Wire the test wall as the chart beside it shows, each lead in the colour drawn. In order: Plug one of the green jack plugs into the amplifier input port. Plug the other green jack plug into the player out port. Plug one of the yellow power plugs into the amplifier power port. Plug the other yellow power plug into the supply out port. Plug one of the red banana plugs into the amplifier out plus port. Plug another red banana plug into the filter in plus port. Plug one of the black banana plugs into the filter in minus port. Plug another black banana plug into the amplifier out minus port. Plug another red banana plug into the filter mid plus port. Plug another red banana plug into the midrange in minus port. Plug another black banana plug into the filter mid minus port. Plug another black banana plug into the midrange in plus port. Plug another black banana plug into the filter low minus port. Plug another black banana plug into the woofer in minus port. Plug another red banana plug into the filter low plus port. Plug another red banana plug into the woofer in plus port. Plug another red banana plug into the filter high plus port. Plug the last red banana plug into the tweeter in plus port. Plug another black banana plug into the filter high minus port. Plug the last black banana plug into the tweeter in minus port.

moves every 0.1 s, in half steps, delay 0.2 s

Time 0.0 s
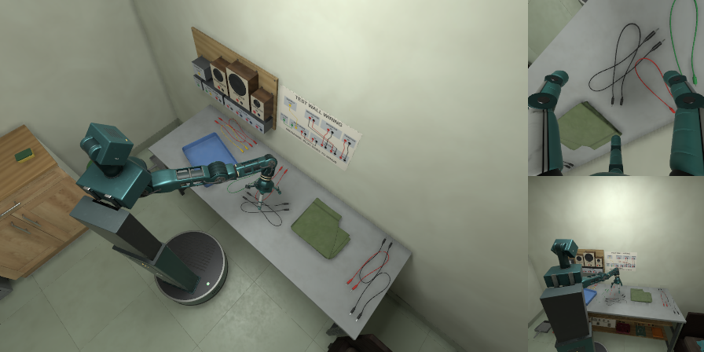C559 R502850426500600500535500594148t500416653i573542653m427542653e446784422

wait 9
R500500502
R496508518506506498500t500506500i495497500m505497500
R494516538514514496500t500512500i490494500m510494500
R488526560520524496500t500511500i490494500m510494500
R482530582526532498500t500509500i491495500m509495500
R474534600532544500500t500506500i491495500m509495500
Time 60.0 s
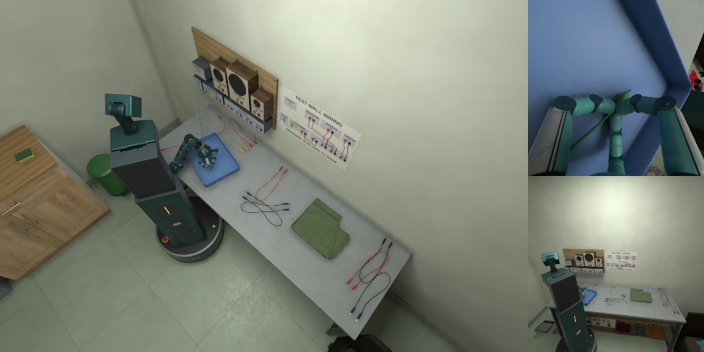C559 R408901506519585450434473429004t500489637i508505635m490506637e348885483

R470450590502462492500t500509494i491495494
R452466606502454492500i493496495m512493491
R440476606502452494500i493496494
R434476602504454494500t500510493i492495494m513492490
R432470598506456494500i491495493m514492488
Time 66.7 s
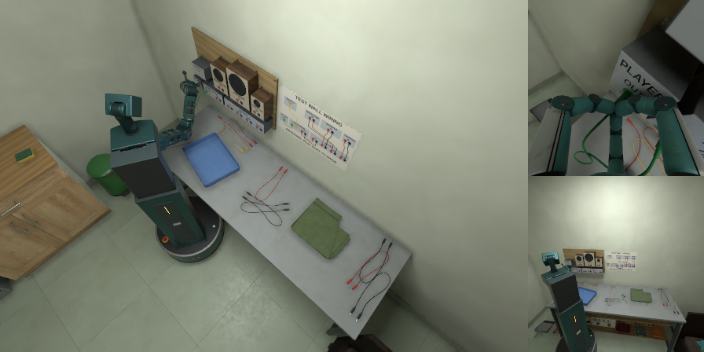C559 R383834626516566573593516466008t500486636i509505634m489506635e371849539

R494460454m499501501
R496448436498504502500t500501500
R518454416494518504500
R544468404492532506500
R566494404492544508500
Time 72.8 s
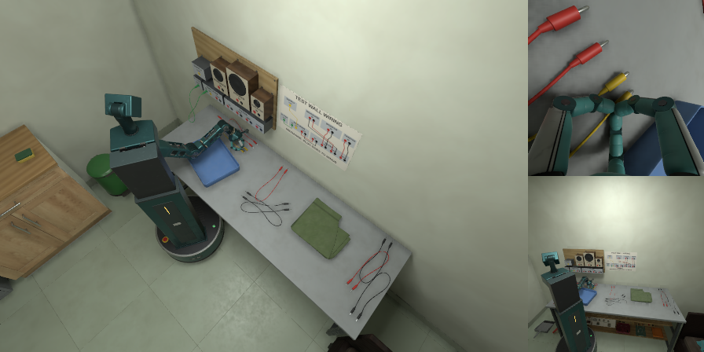C559 R460905545532585458457474414002t500489637i505503633m491505637e384864512

R500500498t500507495i495497497m510494492
R500486498
R500466498t500509494i494496496m512493491
R500440500i493496495m512493490
R496428496498496502500t500510493i492496494m513492489
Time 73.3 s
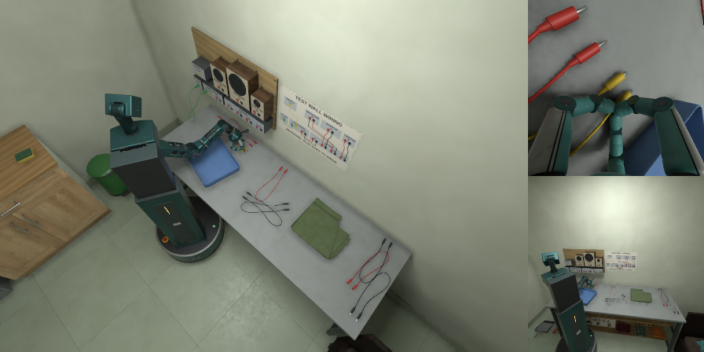C559 R460904545532585458457473414001t500489637i505503634m491505637e384864512

R484430482494476510500m514492489
R472442464492456518500t500511492i491495493m514492488
R464462450498442516500m515491487
R462476444508438506500t500512492i490494492m516491487
R456480442522444490500t500512491i489494491m516491486
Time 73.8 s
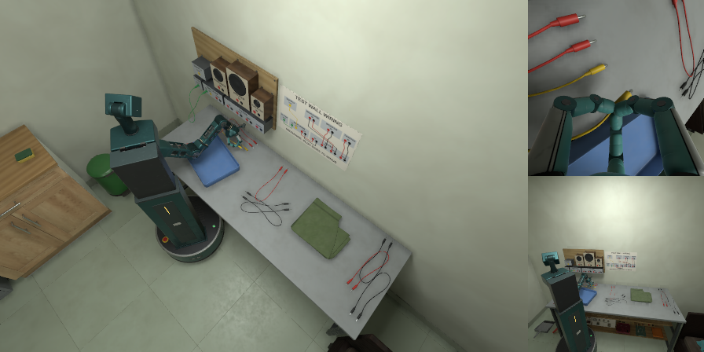C559 R456887540534586462479468408001t500490637i505503634m491505637e386863511

R452474442534454478500t500513490m517490485
R444460444542462472500i488493490m518490484
R442448450546466470500t500514489i487493489
R450438460546468472500i487492488m519489483
R460432472544468476500
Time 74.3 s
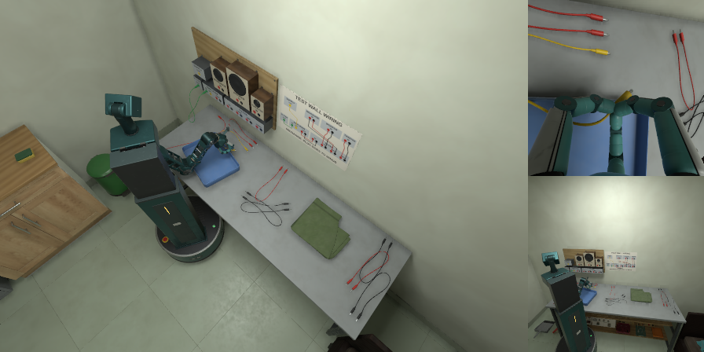C559 R444879526557582505520493402001t500490637i505503634m491505638e375877491

R474422482540470480500t500515488i486492487m520488481
R486412488536472486500t500516487i485491486m521488480
R496402494526474490500
R500398500516478494500t500517487i484491485m522487479
R502398506508482498500
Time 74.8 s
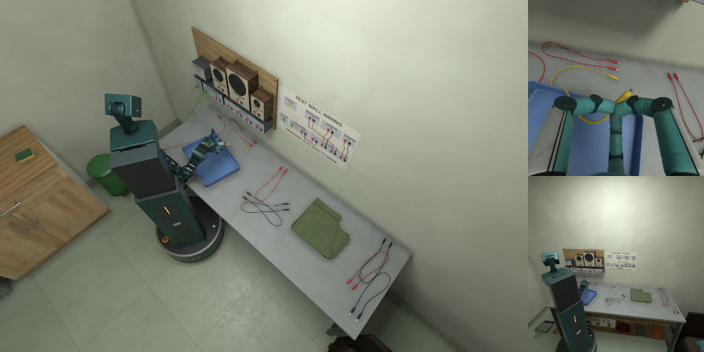C559 R436858522563561549547521414000t500490637i504503634m491505638e368881478

R500396508502484500500t500518485i483490483m523487477
R500396508498488498500t500518485
R500398508496492496500t500515488i486492487m520488481
R498398508496494494500
R496398506498494490500
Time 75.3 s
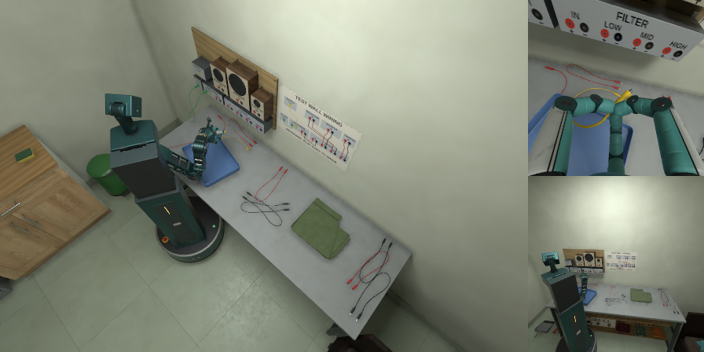C559 R436830523557557559559522422000t500490638i504503634m491505638e394867475

R496398504502494486500
R496398504504496484500
R496398502504496484500
R496398502506494482500
R498400500506494484500
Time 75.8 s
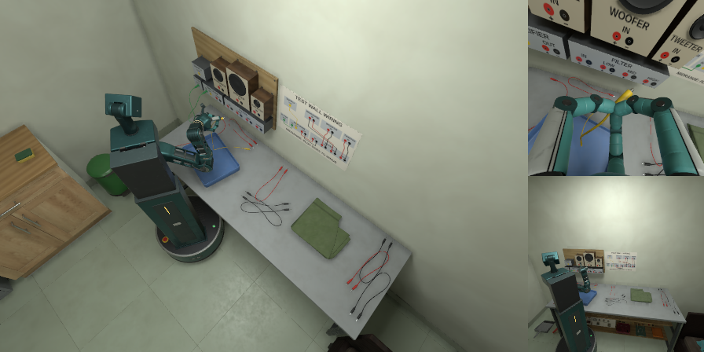C559 R435803525560551562565515425000t500490637i504503634m491505638e414844476

R498400500506496484500
R498398500506496486500
R500398502506498490500
R500398502506498492500
R498398502506498492500
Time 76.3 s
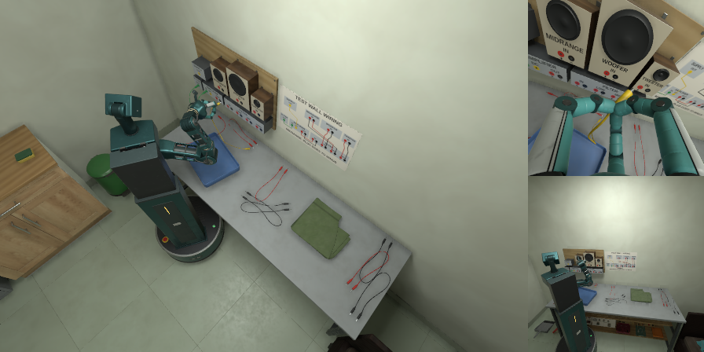C559 R435775525563540567570509429000t500490637i504503634m491505638e424821474

R498398502506498492500
R498398502506500492500
R498398500506500492500
R496398500508500492500
R496400500508500490500t500516487i485491486m521488480
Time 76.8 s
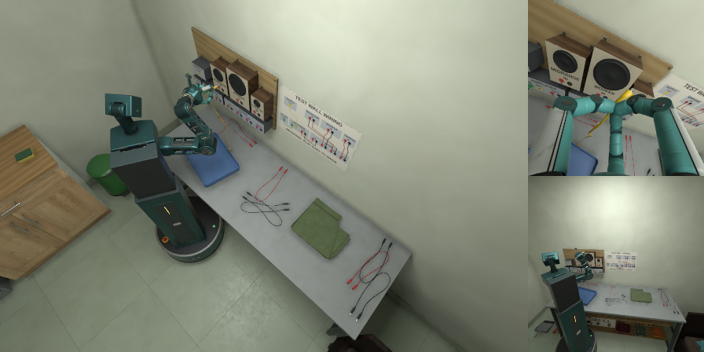C559 R434748526564532569571508430000t500490637i504503634m491505638e427797473

R498400498508502490500t500517486i484491484m522487478
R498408498508502490500t500518485i483490483m523487477
R498416498508502492500
R498428498508500494500t500519483i481489480m524486474
R498438500508500496500t500516487i484491486m521488480
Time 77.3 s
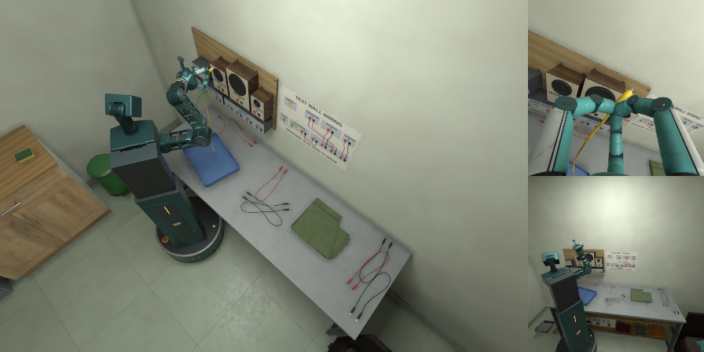C559 R434722525567523571572507430000t500490637i504503634m491505638e424776471

R500452500506502496500t500515488i486492487m520489481
R500462500504502496500
R498480500
hold
R500500500502500500500
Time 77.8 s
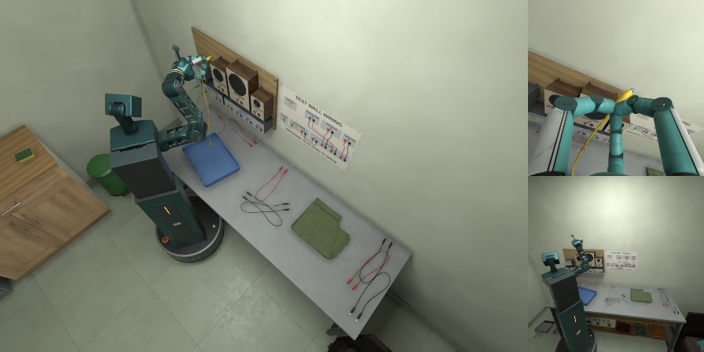C559 R434708525568517571571509430000t500490637i504503634m491505638e420765471

hold
R500500500
hold
hold
hold
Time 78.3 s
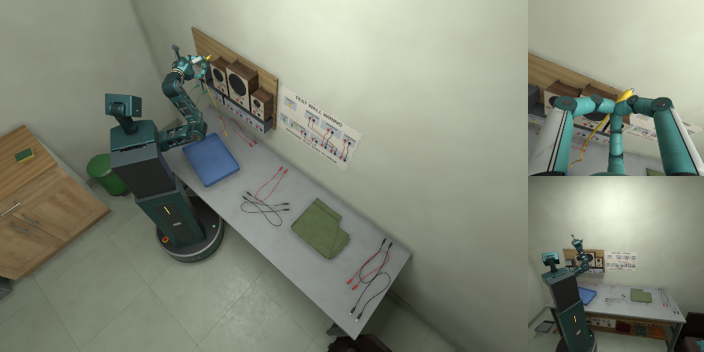C559 R434708525568517572571509430000t500490637i504503634m491505638e419765471

hold
hold
hold
hold
hold
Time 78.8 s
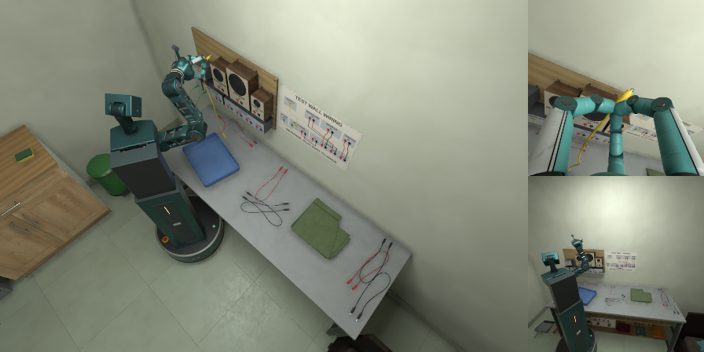C559 R434708525568517572571509430000t500490637i504503634m491505638e419765471

hold
hold
hold
hold
hold
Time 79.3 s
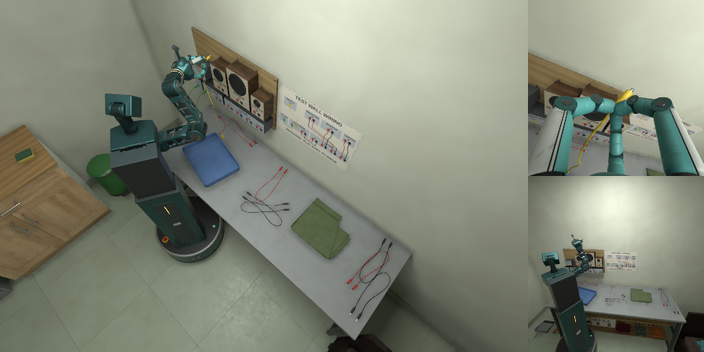C559 R434708525568517572571509430000t500490637i504503634m491505638e419765471

hold
hold
hold
hold
hold
